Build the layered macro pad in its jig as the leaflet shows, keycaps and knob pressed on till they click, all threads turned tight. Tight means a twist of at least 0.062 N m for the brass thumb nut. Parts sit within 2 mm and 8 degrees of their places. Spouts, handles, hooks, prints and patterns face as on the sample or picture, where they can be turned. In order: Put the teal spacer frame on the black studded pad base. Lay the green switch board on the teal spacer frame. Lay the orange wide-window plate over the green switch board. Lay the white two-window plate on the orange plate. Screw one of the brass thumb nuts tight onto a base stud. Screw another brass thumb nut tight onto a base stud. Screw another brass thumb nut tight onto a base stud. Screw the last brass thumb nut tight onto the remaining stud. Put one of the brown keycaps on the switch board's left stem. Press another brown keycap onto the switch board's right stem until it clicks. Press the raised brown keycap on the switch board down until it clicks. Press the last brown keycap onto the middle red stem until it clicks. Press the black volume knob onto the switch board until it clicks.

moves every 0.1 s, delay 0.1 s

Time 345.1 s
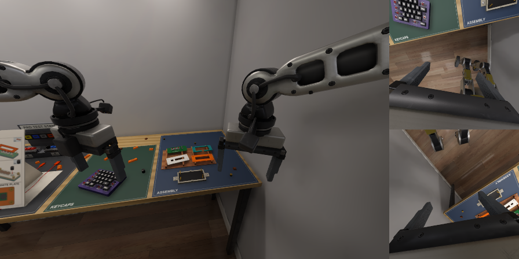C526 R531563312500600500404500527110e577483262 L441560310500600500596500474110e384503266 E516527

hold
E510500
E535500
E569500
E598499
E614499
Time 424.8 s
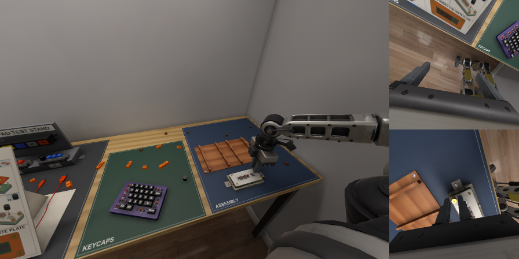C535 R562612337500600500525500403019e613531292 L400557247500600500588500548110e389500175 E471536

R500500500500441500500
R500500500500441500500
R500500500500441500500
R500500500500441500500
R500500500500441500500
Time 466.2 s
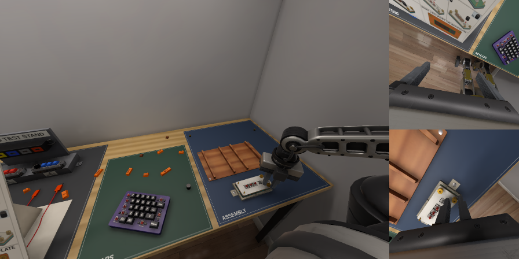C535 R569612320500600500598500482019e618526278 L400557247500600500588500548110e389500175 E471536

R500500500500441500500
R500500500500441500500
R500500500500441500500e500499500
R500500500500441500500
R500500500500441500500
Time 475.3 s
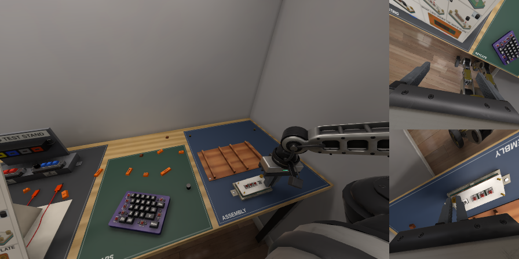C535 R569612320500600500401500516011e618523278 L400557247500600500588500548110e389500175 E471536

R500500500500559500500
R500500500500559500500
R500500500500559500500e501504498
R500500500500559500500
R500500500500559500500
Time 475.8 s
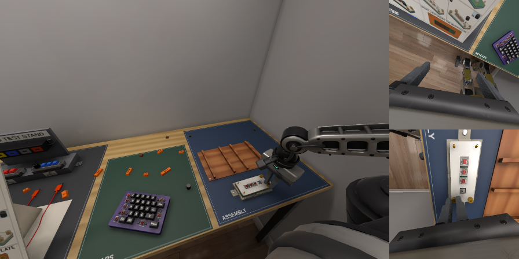C535 R569612320500600500470500595011e618524278 L400556247500600500588500548110e389500175 E471536

R500500501500559500500
R499500501500559500500
R500500501501559500500e501503498
R500501501501559500500
R500500501501559500500
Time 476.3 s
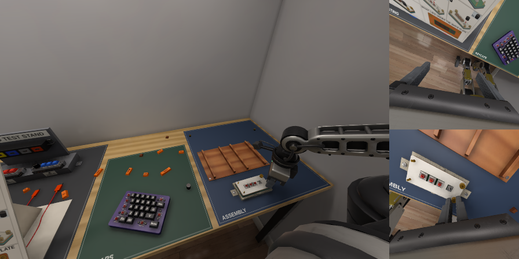C535 R569612319500600500572500570011e618525278 L400556247500600500588500548110e389500175 E471536

R500500501500559500500
R500500501500559500500e501502499
R500500501501559500500
R500500501501560500500
R500500500500560500500e501504498
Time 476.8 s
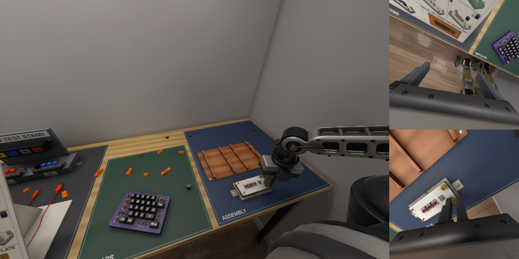C535 R569612320500600500595500467011e619526277 L400557247500600500588500548110e389500175 E471536

R500500500500559500500
R500500500500559501500
R499500500500560501500
R499500501500558500500
R499500501500547500500e501504499
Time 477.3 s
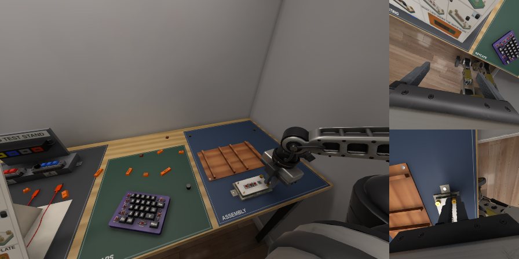C535 R569612319500600500515500401011e619527277 L400557247500600500588500548110e389500175 E471536

R500500501500534500500
R500500501500519500500
hold
hold
R500500501501500500510
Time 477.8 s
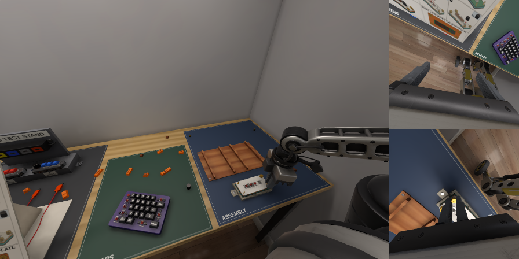C535 R569612320500600500482500402011e619528277 L400557247500600500588500548110e389500175 E471536

R500500501501500500508
hold
hold
hold
hold
R500500499499488500500
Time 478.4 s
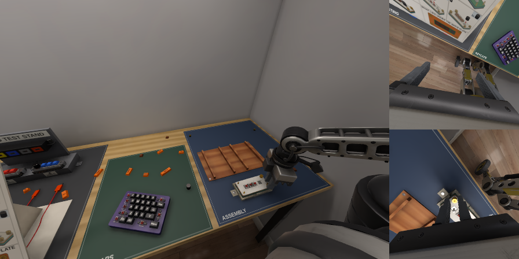C535 R569612320500600501482501402019e619527276 L400557247500600500588500548110e389500175 E471536

R500500499499474500500
R500500500500459500500
R500501500500448500500
R500500500500443500500e500500500
R500500500500443500500
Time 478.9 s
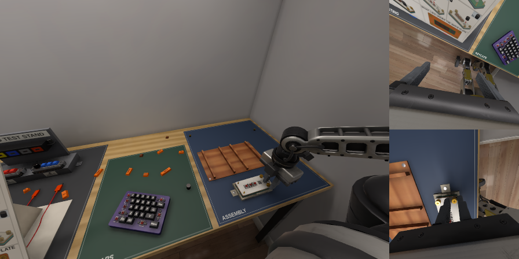C535 R569612320500600500557500418019e619526277 L400557247500600500588500548110e389500175 E471536

R500500499500442500500
R500500499500442500500
R500500500500442501500
R500500500500442500500e500500500
R500500500500442500500
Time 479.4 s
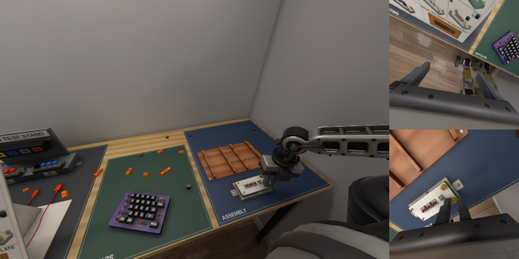C535 R569612319500600500599500512019e619525277 L400556247500600500588500548110e389500175 E471536

R500500500500444500500
R500500500500454500500
R500500501500467500488
R500500500500482500500
hold
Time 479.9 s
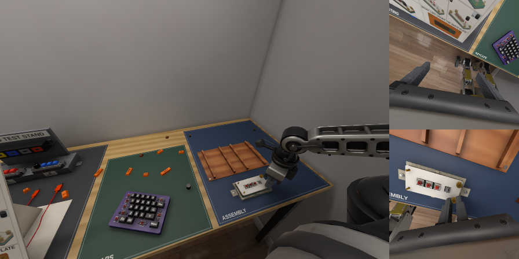C535 R569612319500600500566500575011e618524278 L400557247500600500588500548110e389500175 E471536

hold
R500500500500502500500
R500500500500512500500e501504498
R500500500500525500500
R500500500500541500500
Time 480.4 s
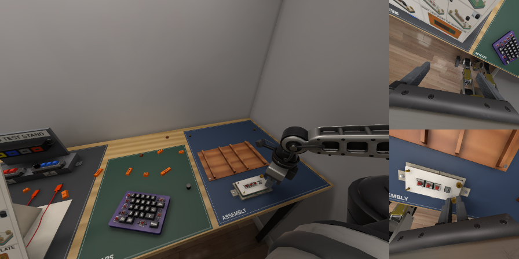C535 R569612319500600500578500562011e618525278 L400556247500600500588500548110e389500175 E471536

R500500501500552500500
R500501500500557500500
R500501500500558500500e501502499
R500500500500559500500
R500500500500559500500
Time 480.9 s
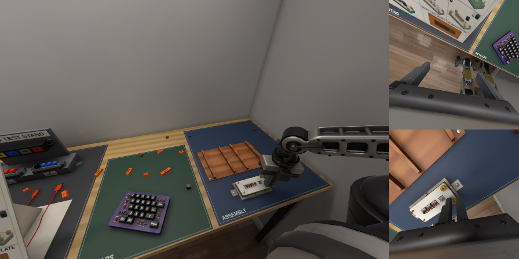C535 R569612320500600500594500465011e619526277 L400557247500600500588500548110e389500175 E471536

R500500500500558500500e501503498
R499500500500558500500
R499500500500558500500
R499500500500557500500
R500500501500547500500e502503497
